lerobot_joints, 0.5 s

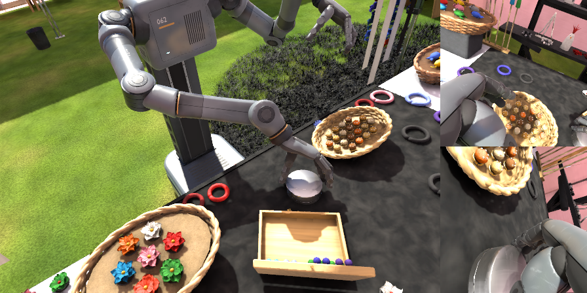R joints 69 26 -78 67 41 -42 15, 742 10 41, 36 -27 -89, 62 78 1, 96, tips 17 -13 122, 29 102 125, 6 107 125, -18 107 121. L joints 7 44 18 135 54 -88 81, 528 301 276, 31 -69 -65, -81 -55 19, 96, tips 17 13 122, 29 -106 124, 6 -107 125, -18 -107 121. Torso joints 563. Camera 1076 -382 662, -66 31 -68, 53 84 -14
{"right_j1.pos": 68.8, "right_j2.pos": 25.6, "right_j3.pos": -77.7, "right_j4.pos": 67.2, "right_j5.pos": 40.5, "right_j6.pos": -41.9, "right_j7.pos": 15.2, "right_grip.pos": 100, "right_thumb_x.pos": 17.1, "right_thumb_y.pos": -13.0, "right_thumb_z.pos": 121.8, "right_index_x.pos": 28.6, "right_index_y.pos": 101.8, "right_index_z.pos": 124.8, "right_middle_x.pos": 5.6, "right_middle_y.pos": 106.6, "right_middle_z.pos": 124.6, "right_ring_x.pos": -18.0, "right_ring_y.pos": 106.8, "right_ring_z.pos": 121.3, "left_j1.pos": 7.2, "left_j2.pos": 43.6, "left_j3.pos": 18.5, "left_j4.pos": 135.0, "left_j5.pos": 54.5, "left_j6.pos": -88.2, "left_j7.pos": 81.4, "left_grip.pos": 100, "left_thumb_x.pos": 16.8, "left_thumb_y.pos": 12.6, "left_thumb_z.pos": 122.0, "left_index_x.pos": 29.1, "left_index_y.pos": -105.9, "left_index_z.pos": 123.5, "left_middle_x.pos": 5.6, "left_middle_y.pos": -106.9, "left_middle_z.pos": 124.6, "left_ring_x.pos": -18.0, "left_ring_y.pos": -107.0, "left_ring_z.pos": 121.0, "t1.pos": 562.5}

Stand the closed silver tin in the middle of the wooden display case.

{"right_j1.pos": 64.9, "right_j2.pos": 24.1, "right_j3.pos": -81.3, "right_j4.pos": 67.8, "right_j5.pos": 19.7, "right_j6.pos": -41.4, "right_j7.pos": 23.1, "right_grip.pos": 100, "right_thumb_x.pos": 17.0, "right_thumb_y.pos": -12.5, "right_thumb_z.pos": 121.7, "right_index_x.pos": 28.8, "right_index_y.pos": 105.5, "right_index_z.pos": 123.3, "right_middle_x.pos": 5.6, "right_middle_y.pos": 106.8, "right_middle_z.pos": 124.6, "right_ring_x.pos": -17.7, "right_ring_y.pos": 107.0, "right_ring_z.pos": 121.2, "left_j1.pos": 7.2, "left_j2.pos": 43.6, "left_j3.pos": 18.5, "left_j4.pos": 135.0, "left_j5.pos": 54.5, "left_j6.pos": -88.2, "left_j7.pos": 81.4, "left_grip.pos": 100, "left_thumb_x.pos": 16.8, "left_thumb_y.pos": 12.6, "left_thumb_z.pos": 122.0, "left_index_x.pos": 29.1, "left_index_y.pos": -105.9, "left_index_z.pos": 123.5, "left_middle_x.pos": 5.6, "left_middle_y.pos": -106.9, "left_middle_z.pos": 124.6, "left_ring_x.pos": -18.0, "left_ring_y.pos": -107.0, "left_ring_z.pos": 121.0, "t1.pos": 562.6}
